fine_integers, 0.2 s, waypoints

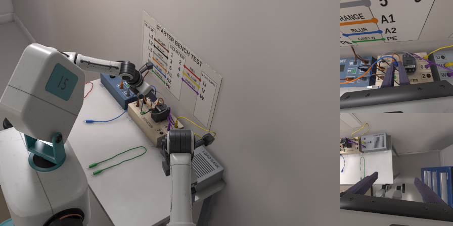R 385 -217 404, 22 17 -96, -13 -97 -20, 128. L 645 382 166, 56 8 -82, 15 -99 0, 13. Base. Camera -58 -731 1309, 43 59 -68, 85 -51 10
38492,-21689,40400,-29327,2209,-3118,12800,64543,38238,16596,-29524,-2165,-9200,1294,0,0,0

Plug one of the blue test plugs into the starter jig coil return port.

38445,-21643,40437,-29329,2207,-3122,12800,64423,38214,13235,-28995,-2162,-10496,0,-3,1,2
